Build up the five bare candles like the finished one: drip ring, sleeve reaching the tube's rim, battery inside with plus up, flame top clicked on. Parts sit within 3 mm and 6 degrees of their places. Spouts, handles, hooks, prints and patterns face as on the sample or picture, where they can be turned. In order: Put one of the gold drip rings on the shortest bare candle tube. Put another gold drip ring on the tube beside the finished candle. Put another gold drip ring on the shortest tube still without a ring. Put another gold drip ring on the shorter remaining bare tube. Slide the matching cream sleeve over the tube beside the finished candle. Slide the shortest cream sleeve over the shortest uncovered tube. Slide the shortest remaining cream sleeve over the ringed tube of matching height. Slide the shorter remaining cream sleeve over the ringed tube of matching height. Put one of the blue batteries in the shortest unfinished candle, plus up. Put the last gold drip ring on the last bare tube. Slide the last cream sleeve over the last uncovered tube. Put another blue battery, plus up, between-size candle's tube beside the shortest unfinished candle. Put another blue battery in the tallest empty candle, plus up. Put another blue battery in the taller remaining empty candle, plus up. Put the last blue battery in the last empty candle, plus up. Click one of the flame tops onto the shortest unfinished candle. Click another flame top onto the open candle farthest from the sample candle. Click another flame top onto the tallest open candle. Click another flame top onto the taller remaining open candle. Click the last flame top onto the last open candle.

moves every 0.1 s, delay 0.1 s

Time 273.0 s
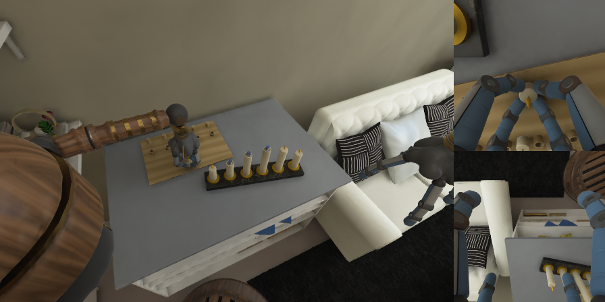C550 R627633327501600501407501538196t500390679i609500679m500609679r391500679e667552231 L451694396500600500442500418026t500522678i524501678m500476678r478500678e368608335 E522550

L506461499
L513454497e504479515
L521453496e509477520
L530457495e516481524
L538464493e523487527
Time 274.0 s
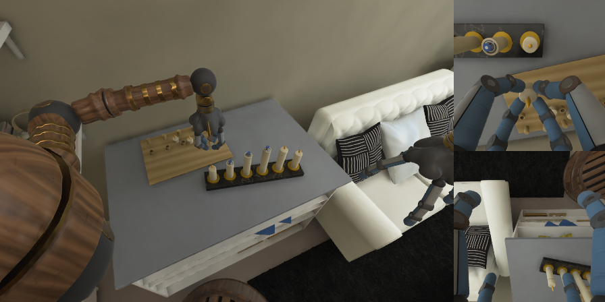C550 R627633327501600501407501538196t500390679i609500679m500609679r391500679e667551231 L485656391500600500443500418026t500522678i524501678m500476678r479500678e388592358 E522550

L550483492e545494525
L549483492e544494522
L549483491e546493520
L550484491e547493518
L550485492e549491516
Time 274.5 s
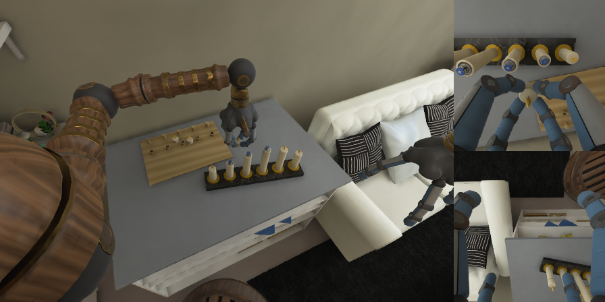C550 R627633327501600501407501538196t500390679i609500679m500609679r391500679e667552231 L513647387500600500443500418026t500522678i524501678m500476678r479500678e413588371 E522550

L546488492e547491513
L541492493
L530498495
L517503496
L507505498i483498492m499518490
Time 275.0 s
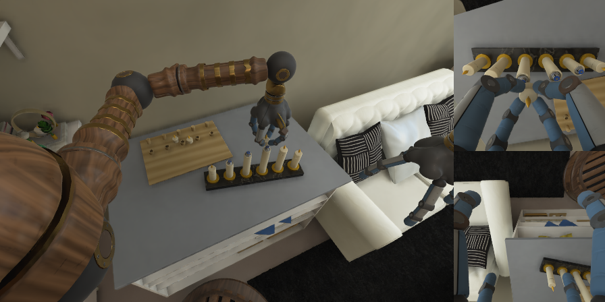C550 R626633327501600501407501538196t500390679i609500679m500609679r391500679e666551230 L534643384499600500443499418026t500522678i524501678m500476678r479500678e431585375 E522550

L501502499
hold
hold
hold
hold
hold
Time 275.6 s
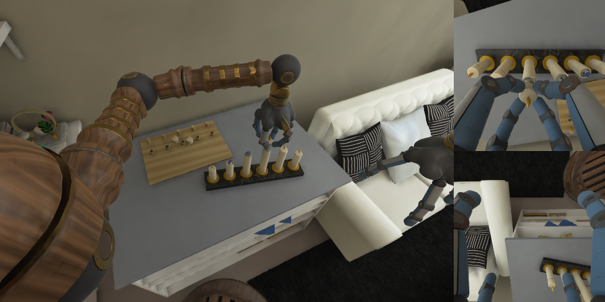C550 R626633327501600501407501538196t500390679i609500679m500609679r391500679e667551230 L537644383500600500442500418026t500521678i524500678m500476678r478500678e433586375 E522550

L497500500
hold
hold
hold
L498504499
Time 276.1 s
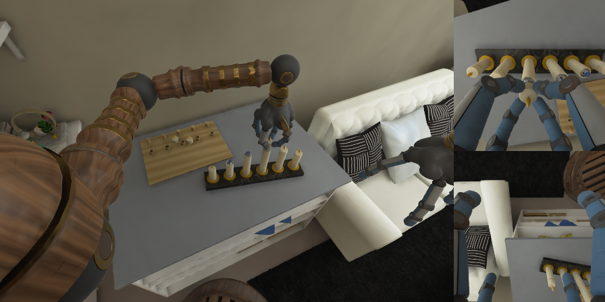C550 R626633327501600501407501538196t500390679i609500679m500609679r391500679e667551230 L536645383500600500442500418026t500521678i524500678m500476678r478500678e433586375 E522550

L498508499
L498509499
L499509500
L499510500i483500491m500519490
L499511499
